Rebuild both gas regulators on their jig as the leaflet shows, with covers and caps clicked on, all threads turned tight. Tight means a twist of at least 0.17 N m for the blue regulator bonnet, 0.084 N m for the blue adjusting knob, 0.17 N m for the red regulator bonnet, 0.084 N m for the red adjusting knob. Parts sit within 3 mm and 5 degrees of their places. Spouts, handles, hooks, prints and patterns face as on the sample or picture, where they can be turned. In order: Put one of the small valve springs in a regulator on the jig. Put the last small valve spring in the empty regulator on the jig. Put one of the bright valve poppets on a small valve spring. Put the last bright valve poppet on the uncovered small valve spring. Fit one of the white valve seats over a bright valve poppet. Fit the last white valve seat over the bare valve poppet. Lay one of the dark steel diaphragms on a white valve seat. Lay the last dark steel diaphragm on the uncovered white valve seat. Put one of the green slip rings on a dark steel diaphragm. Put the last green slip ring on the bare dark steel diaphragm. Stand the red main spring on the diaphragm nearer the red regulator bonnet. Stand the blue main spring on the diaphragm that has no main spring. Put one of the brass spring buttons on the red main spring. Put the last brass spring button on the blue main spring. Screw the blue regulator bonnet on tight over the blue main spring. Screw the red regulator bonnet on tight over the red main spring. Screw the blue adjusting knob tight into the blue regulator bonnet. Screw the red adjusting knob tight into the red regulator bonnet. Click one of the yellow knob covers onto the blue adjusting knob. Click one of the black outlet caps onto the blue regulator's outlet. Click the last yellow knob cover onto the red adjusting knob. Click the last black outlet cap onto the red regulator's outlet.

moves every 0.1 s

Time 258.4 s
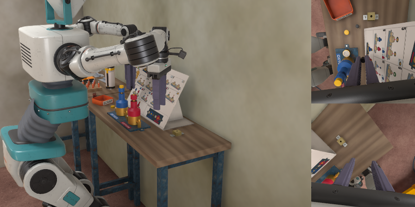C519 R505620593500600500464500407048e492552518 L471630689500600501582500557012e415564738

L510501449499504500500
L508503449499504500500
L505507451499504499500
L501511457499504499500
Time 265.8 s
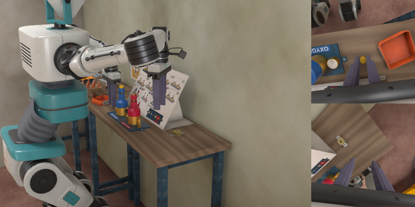C519 R505620593500600500464500407048e492551518 L448654699501600500452500588018e392574748

L504463496e503480499
L508455492
L513453486
L518456481
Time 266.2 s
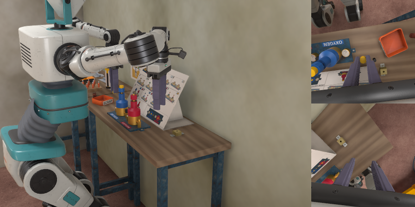C519 R505620593500600500464500407048e492552518 L452634695501600500452500588018e396565747

L524462476
L528468471
L530474467e540482477
L529478463e539483474
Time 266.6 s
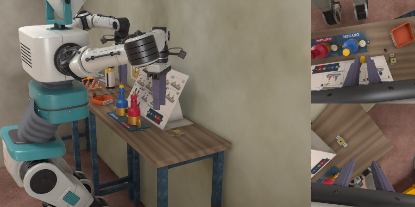C519 R505620593500600500464500407048e492552518 L465621681500600501452499588018e412556739

L526482459e538486471
L523486455e536488468
L518492452499500500500e534492466
L514496450e531494465
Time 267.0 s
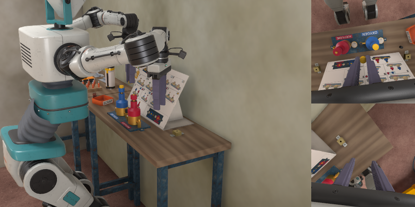C519 R505620593500600500464500407048e492552518 L474615661499600501452499588018e429551724

L511500450e528496464
L509504453e524499466
L507510466e517503475
L504514480
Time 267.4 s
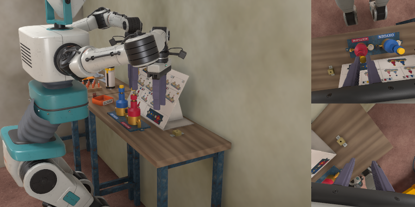C519 R505620593500600500464500407048e492552518 L477618643499600501452499588018e440550709

L502510491
hold
L500500500
hold
hold
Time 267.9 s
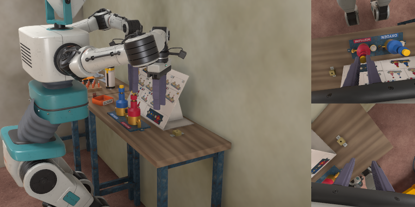C519 R505620593500600500464500407048e492552518 L478620642500600500452500588018e441552708

L499502501
L499504501
L500505501
L500505501
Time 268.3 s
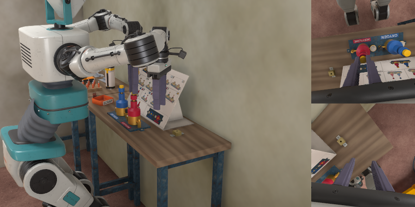C519 R505620593500600500464500407048e492552518 L477621642500600500452500588018e441552708

L500507500
L500509500
L500513500
L500517500
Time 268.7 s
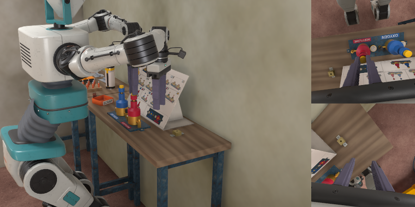C519 R505620593500600501464500407048e492552518 L477622642500600500452500588018e441553708

L500519500
hold
L500514500
L500508500
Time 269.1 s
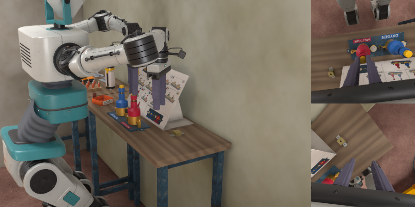C519 R504620593500600500464500407048e492552518 L477623642500600500452500588018e441553708

L500504500
L500500500
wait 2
L500499500
hold
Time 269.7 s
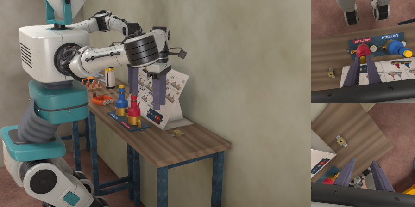C519 R505620593500600500464500407048e492552518 L477623642500600500452500588018e441553708

hold
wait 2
L500498500500500500510
L500498500500500500507
hold
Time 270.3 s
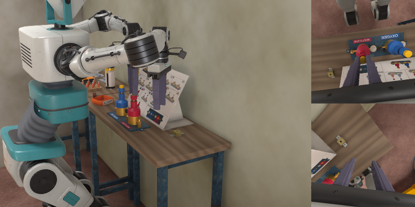C519 R505620593500600500464500407048e492552518 L477623642500600500452500588018e441553708

hold
L500495502
L500486504
L499482513
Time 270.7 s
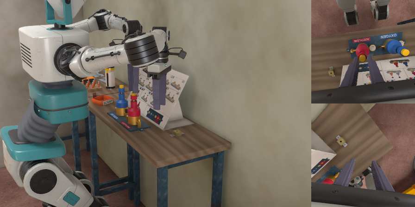C519 R505620593500600500464500407048e492552518 L477619643500600500452500588025e441552709

L498485529
L497492542e479497530
L496499549e475501534
L495506550500500500503e473506534
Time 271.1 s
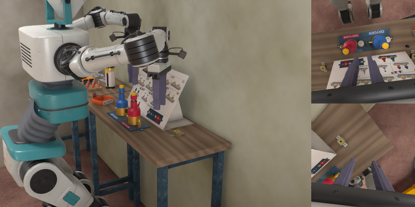C519 R505620593500600501464500407048e492551518 L476615660500600500452500588025e432551721

L493511550
L491516549
L487521546
L485526542
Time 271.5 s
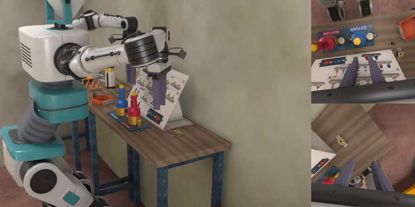C519 R505620593500600501464500407048e492552518 L472622681500600499452501588028e419557735

L482529539
L481532536e469516519
L480534533e469514516
L479535531
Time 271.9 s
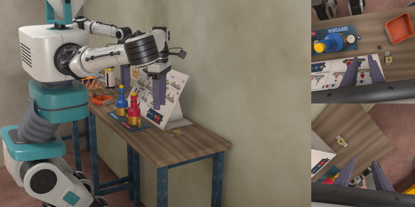C519 R505620593500600501464500407048e492552518 L464636697500600499452501588028e404564744

L479535530
L482531525
L487524518
L493515511
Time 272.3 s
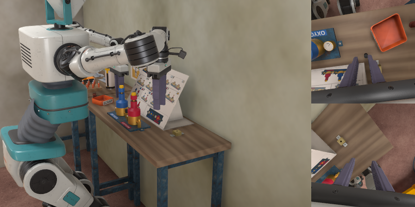C519 R505620593500600501464500407048e492552518 L456649708500600499452501588028e392571748

L497506505
hold
hold
L500504499
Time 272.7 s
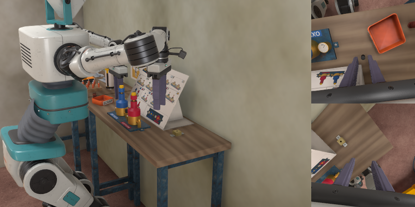C519 R505620593500600500464500407048e492552518 L455651710500600500452500588028e391571748

L500509499
L500511500
L500510501
L500508500
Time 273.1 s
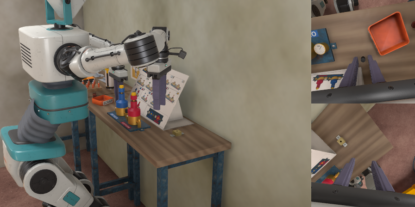C519 R505620593500600500464500407048e492552518 L455656710500600500452500588028e392573748

L500505500
hold
L500500500
L500500500500500500472
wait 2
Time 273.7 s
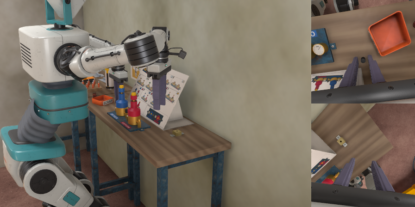C519 R505620593500600500464500407048e492552518 L455657710500600500452500588028e392574748

hold
hold
hold
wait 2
L500487500
